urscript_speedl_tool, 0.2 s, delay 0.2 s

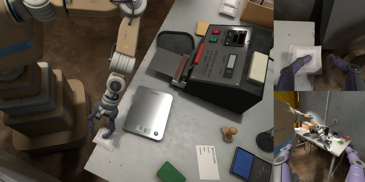R -596 497 215, 96 7 29, 29 -6 -95, 126, tips 0 -74 146, 0 74 147. L -123 781 214, -32 76 -56, -91 -9 40, 39, tips 0 29 146, 0 -27 146. Camera 798, 4 89 46, 100 -4 0

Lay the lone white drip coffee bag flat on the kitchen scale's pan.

speedl(in_tool([0.000, 0.000, 0.000, 0.00, 0.00, 0.00]), a=5) # right
rq_move(0) # right
set_thumb([0.000, 0.000, 0.000]) # right
set_index([0.000, 0.000, 0.000]) # right
speedl(in_tool([0.002, 0.015, -0.009, 0.08, -0.01, 0.28]), a=5) # left
rq_move(180) # left
set_thumb([0.000, 0.000, 0.000]) # left
set_index([0.000, -0.005, -0.001]) # left
